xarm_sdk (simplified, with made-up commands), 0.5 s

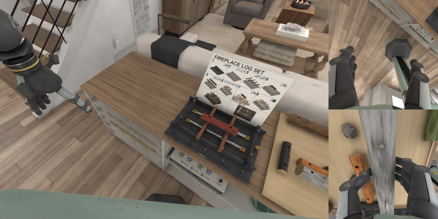R 231 -763 83, 0 1 -100, -86 51 0, 46, tips 0 -32 144, 23 32 146, 0 32 147, -23 32 147. L 376 341 383, 0 0 -100, 0 -100 0, 126, tips 0 76 145, 23 -74 147, 0 -74 147, -23 -74 147. Base. Camera 127 3 732, 60 5 -80, 8 -100 0
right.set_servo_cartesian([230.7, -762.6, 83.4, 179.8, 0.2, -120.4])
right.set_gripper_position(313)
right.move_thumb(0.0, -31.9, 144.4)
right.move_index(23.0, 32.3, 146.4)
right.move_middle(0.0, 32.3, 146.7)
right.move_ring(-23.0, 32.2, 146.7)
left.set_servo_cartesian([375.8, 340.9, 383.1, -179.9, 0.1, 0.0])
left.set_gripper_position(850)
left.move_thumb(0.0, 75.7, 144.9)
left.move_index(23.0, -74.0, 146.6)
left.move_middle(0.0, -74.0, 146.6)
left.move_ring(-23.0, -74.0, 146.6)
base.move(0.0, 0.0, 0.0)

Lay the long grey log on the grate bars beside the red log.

right.set_servo_cartesian([272.8, -676.4, 129.3, 179.7, 0.3, -120.3])
right.set_gripper_position(212)
right.move_thumb(0.0, -1.3, 132.6)
right.move_index(23.0, 12.6, 141.5)
right.move_middle(0.0, 12.6, 141.8)
right.move_ring(-23.0, 12.5, 141.8)
left.set_servo_cartesian([375.8, 341.4, 382.8, -180.0, 0.1, 0.0])
base.move(0.0, 0.1, 0.0)
